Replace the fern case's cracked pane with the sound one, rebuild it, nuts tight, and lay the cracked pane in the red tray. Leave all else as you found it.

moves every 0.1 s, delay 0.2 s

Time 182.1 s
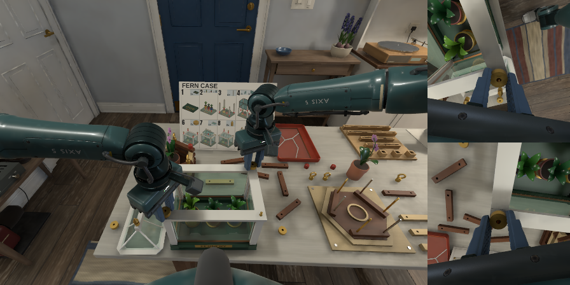C542 R528613351500600500401500485024e585531309 L473613313501600500431501427023e399545301 E500542

R500500500500555499500 L500500500499555499500
R500500500500555499500 L500500500499555499500
R500500499500555499500 L500500500499555499500
R501500499499555499500 L500500500498555499500e503495501
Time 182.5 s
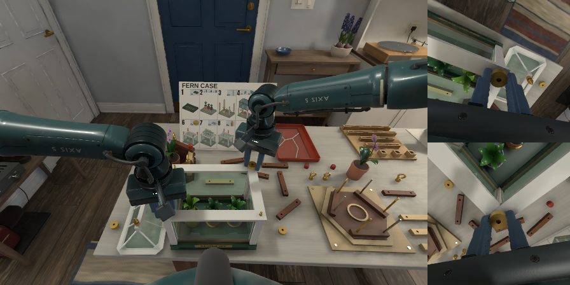C542 R528613351499600500416499554024e583529309 L472613313500600500400500491023e399543301 E500542

R500500499499555499500 L500500500498555499500
R500500500499555499500e492492501 L500500500499555499500
R500500500499551499500 L500500499499551499500
R500500499499532499500 L500500499499532499500
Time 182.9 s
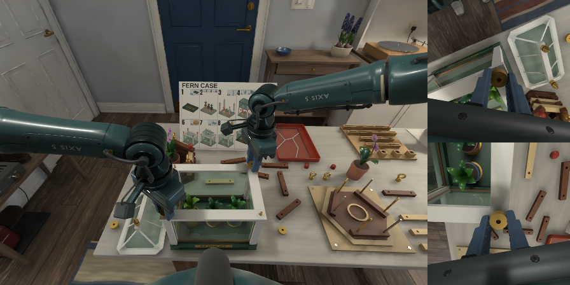C542 R528613351499600501494499600024e581525309 L472613313500600500434500575022e400541301 E500542

L500500499499512500500
R500500499500502500500
hold
R500500500
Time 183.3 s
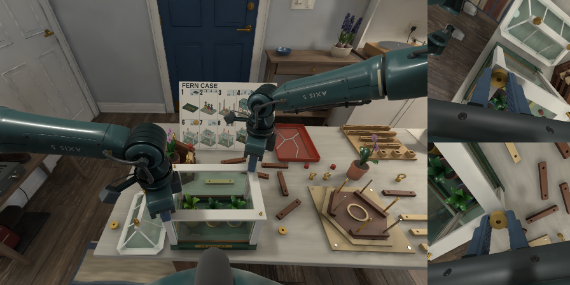C542 R528613351500600500532500595024e580524309 L473613313500600501468499595022e400541301 E500542

R500500500499496500510 L500500500499496500510
R500500500499477500507 L500500500500476500508
R500500500500456500500 L500500500501456501500
R500500500500447501500 L500500500501447501500e501502500
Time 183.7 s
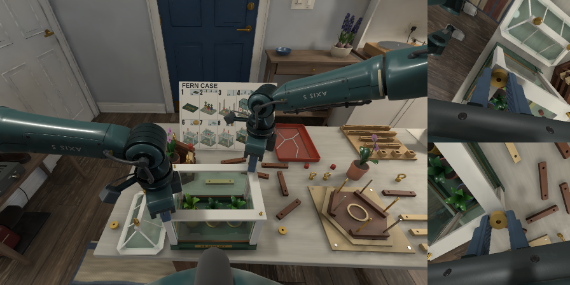C542 R528613351500600500526500597033e580525310 L473613313500600500462500592031e400542301 E500542

R500500500500445501500 L500500500501445501500
R500500501500445501500 L500500500501445501500
R500500500500445500500e502503500 L500500500501445501500
R500500500500445500500 L500500500501445501500
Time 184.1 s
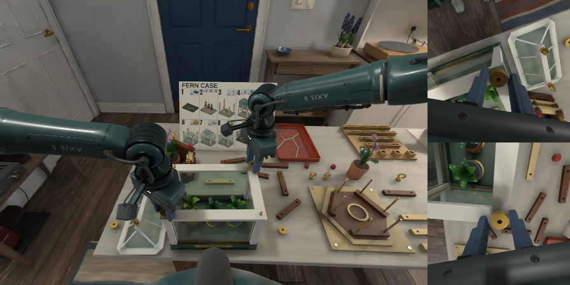C542 R528613351500600500449500586031e583528309 L472613313500600500407500537030e400543301 E500542

R499500500500445501500 L500500500501445500500e499501499
R500501500500445501500 L500500500501445500500
R501500500500445500500 L500500500501445501500
R500500500500445500500 L500500500501445501500
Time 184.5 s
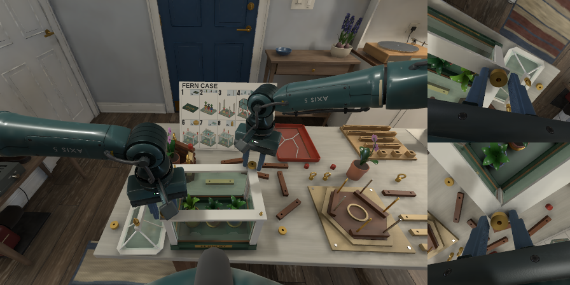C542 R528613351500600500405500531031e584530310 L473613313500600500406500466030e400544301 E500542

R500500500500445501500 L500500500502445501500
R500500500500445501500 L500500500501445501500e501502500
R500500500500445501500 L500500500501445501500
R500500500500445500500 L500500500501445501500
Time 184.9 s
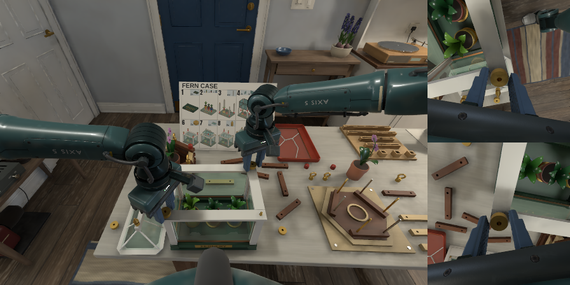C542 R528613351500600500413500450031e585533309 L473613313500600500462500407030e399546301 E500542

R500500500500445500500e500501500 L500500499501446501500
R500500500499445501500 L500500500501446501500
R500500500499445501500 L500500500501445501500
R500500500500445501500 L500501500501445501500e500501500
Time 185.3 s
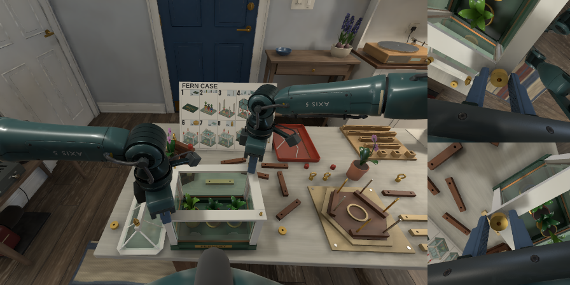C542 R528613351500600500479500402031e586535309 L472613313500600500543500410030e399547300 E500542

R500500500500445500500 L500500500501445501500
R500500500500445500500 L500500500501445501500
R500500500500445501500 L500500500501445502500
R500500500500446501500e502501499 L500500500501445502500
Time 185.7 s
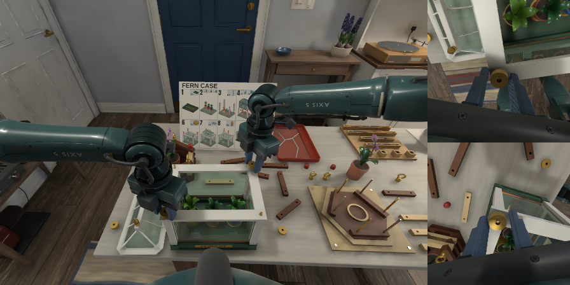C542 R528613351500600500566500425031e586537309 L472613313500600500598500481030e398549300 E500542

R500501500500446500500 L500500500501445501500
R499500500500445500500 L500500500501445501500
R500500500500452501492 L500500499501453501492e500500500
R501500500500491500500 L501500500500491500500
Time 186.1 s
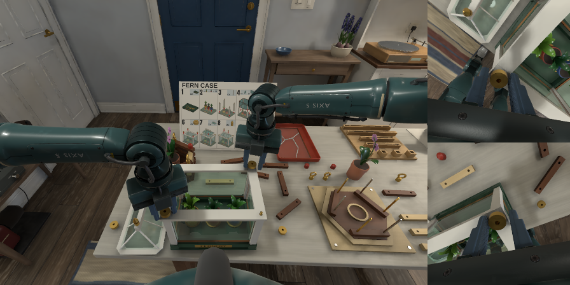C542 R528613351500600500600500498031e587538309 L472613313500600500580500560030e398552300 E500542

R500500500500533499492 L501500500500532499492
R500500500500551499492e497495501 L500501500499552499492
R500500500500555500500 L500501500499555499500
R501500500500555500500 L500500500499555499492
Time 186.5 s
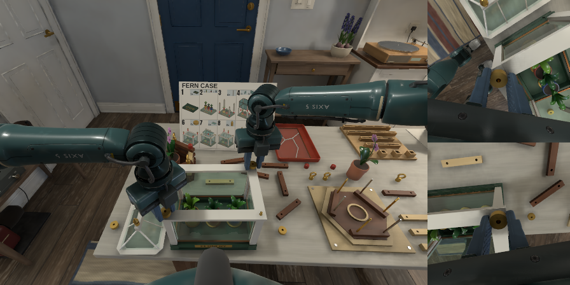C542 R528613351500600500600500503023e587538309 L473613313500600500576500564024e398551300 E500542

R501500500500555499492 L500500500499555499500
R501500500500555499500 L500500500499555499500e501494501
R501500500500555499500e497495501 L500500500499555499500
R501500500499555499500 L500500500498555499500
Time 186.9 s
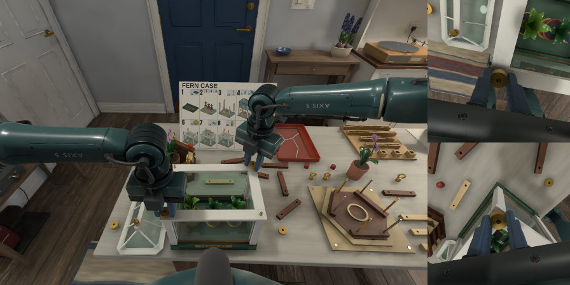C542 R528613351499600500570501429022e587537309 L473613313500600500599500487024e399550300 E500542

R501500500499555498500 L500500500498555499500
R500500499499556498500 L500500499499555499500
R500500499500556499500e496493501 L500500499499555499500e500494501
R500500499500555499500 L500500500498555499500
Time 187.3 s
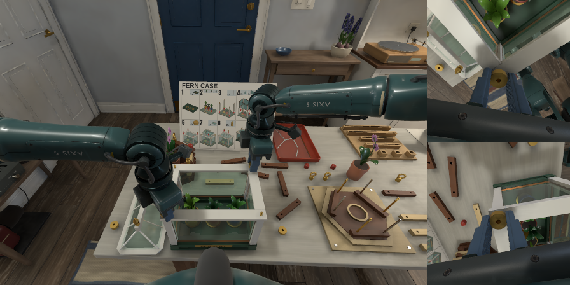C542 R528613351500600500484500401022e586535309 L473613313500600500548500412023e399547301 E500542

R500500499500554499500 L500500500498555499500
R500500500499555499500 L500500500498555499500
R500500500499555499500 L500500500498555499500
R500500499500555499500e496491500 L500500500498555500500e502495500
